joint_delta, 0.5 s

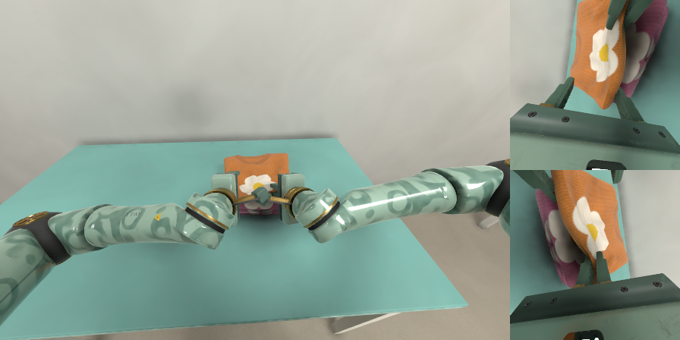R joints 100 39 -103 131 43 -89 37, 552 -81 96, 80 24 -55, 56 0 83, 7. L joints 80 25 -80 127 51 -114 32, 546 28 111, 82 -17 -55, -56 -1 -83, 74. Torso joints 183. Base. Head -3 41. Camera 223 -5 462, 75 -4 -66, -6 -100 0

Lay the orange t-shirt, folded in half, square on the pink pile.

R500500500501501499500497 L501472495480478531483500 B500500500
